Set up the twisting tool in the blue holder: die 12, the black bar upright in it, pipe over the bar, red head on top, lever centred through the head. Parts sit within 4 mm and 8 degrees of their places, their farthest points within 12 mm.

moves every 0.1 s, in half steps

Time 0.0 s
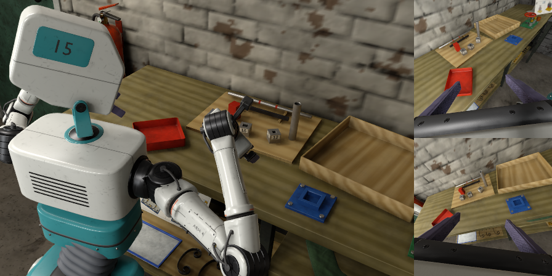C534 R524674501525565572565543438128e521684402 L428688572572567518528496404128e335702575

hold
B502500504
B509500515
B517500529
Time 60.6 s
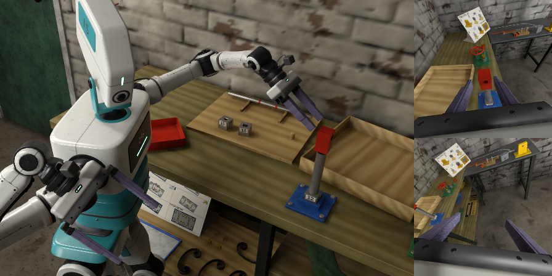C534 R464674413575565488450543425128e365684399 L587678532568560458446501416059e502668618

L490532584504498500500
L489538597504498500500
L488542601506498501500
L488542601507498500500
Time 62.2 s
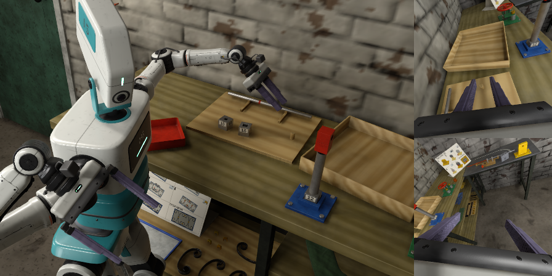C534 R464674413575565488450543425128e366684399 L576713620568568472450516415038e457682650

L486542602506500501500
L487540603506498501500
L488540601506498501500
L487540603506498501500
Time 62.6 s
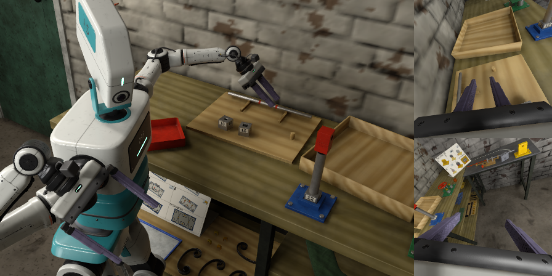C534 R464674413575565488450543425128e366684399 L573722642568569475450519415038e453682650

L487542603506498501500
L488542601507498500500
L488542601506498501500
L488540599506498501500
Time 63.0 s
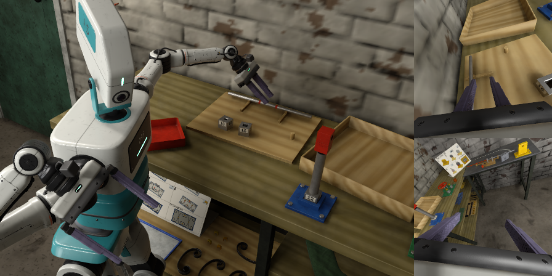C534 R464674413575565488450543425128e365684399 L571731665567571479451522416038e456682650

L489536590506500501500
L491526567506500501500
L495516542
L499508521
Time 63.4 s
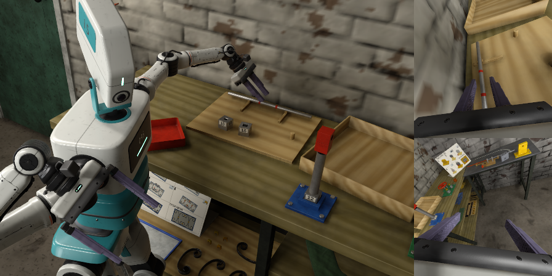C534 R464674413575565488450543425128e365684399 L569737679567572481450524416038e463684648

L500502507502498501500
hold
hold
L510518499
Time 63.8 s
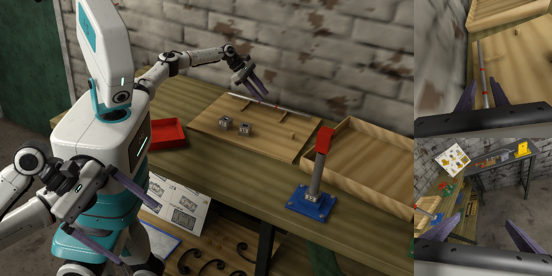C534 R464674413575565487450543425128e365684399 L569737680567572482451524416038e463684648

L523536498
L528546496
L525540497
L517528499
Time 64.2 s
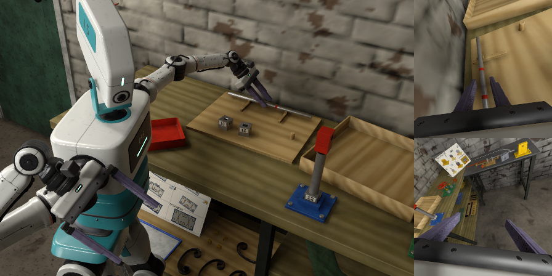C534 R464674413575565488450543425128e366684399 L574746679567572482451524416038e471688645

L510514499
L504506500
hold
hold
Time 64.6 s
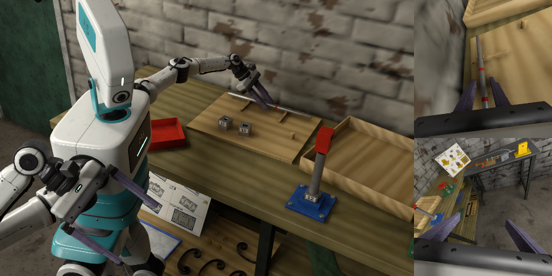C534 R464674413575565487450543425128e366684399 L575748679567572482451524416038e473689644

L500500500500500500461
hold
hold
hold
hold
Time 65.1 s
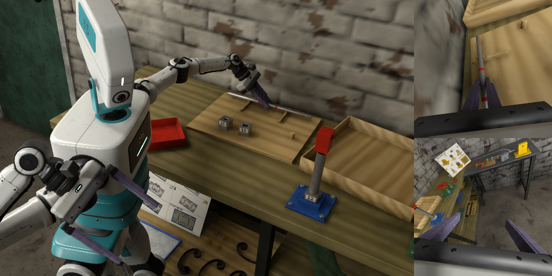C534 R464674413575565487450543425128e366684399 L575748679567572482451524416015e473689644

hold
R503500499 L500498500
R516502501498498499500 L500490500
R532502501497494501500 L499480497
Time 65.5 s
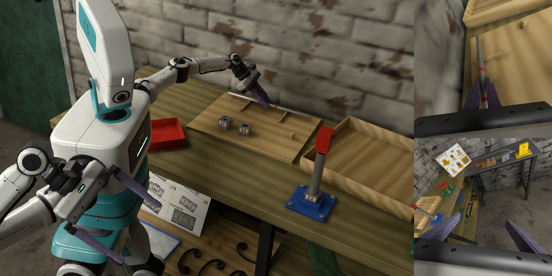C534 R467675413575565488451543424128e366683398 L575747679566573482451524416015e473689644

R561504501494490501500 L497462486
R587506500491486499500 L491448469498500499500
R601510505490484501500 L483444444496500500500
R604510507488482500500 L479446421494502499500
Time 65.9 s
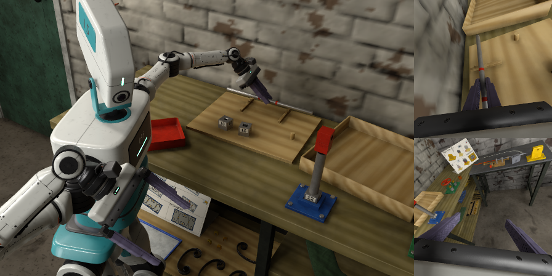C534 R486676414575566492459537417128e379676389 L573737671566573482452523416015e463684648

R606510512489482498500e614498446 L476450407493504500500
R601510519490480496460e623516455 L473452400
R598514528489478495460 L473454400494504501500
R594516535489478495460 L473452400492504502500
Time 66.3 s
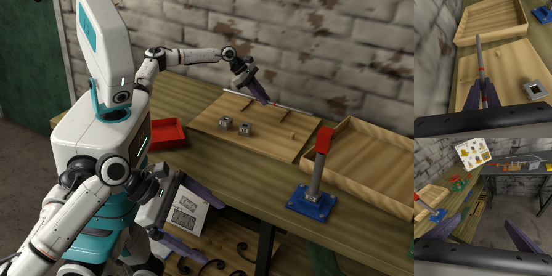C534 R507679419577564499473531409113e406678379 L567727650565573478450519416015e450681651

R588518544490478494460 L473452400492502502500
R583522552491476492460 L474454399493502503500
R578524561491474492473 L473454400493504503500
R572528569493472493500 L473452400493504503500e492502502
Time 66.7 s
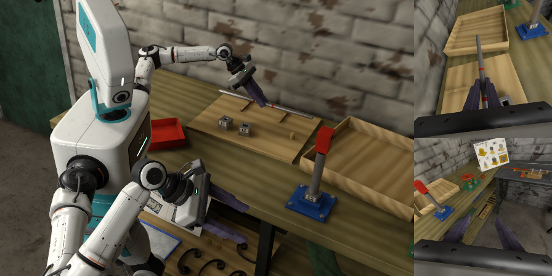C534 R525685431579561510492525404062e429686378 L561718629563573475449515415015e445679651

R570530577494470491500 L474454403494502501500e500506500
R567530582495470490500 L475454401494502501500
R564530585496470488500e560530521 L473454400493504503500
R562532589496470488500 L474452403493504503500
